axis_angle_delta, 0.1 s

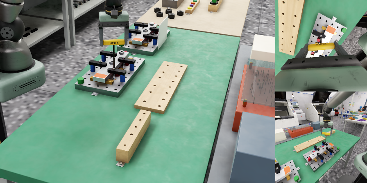R 281 -343 1013, 0 1 -100, -75 66 0, 86. Base. Camera -694 -1235 1547, 68 53 -50, 63 -78 3

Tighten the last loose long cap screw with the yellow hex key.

position: -0.1 0.0 -0.1; rotation: 0.00 0.00 -1.00 15.8; gripper: 7.6
base: 0.0 0.0 0.0
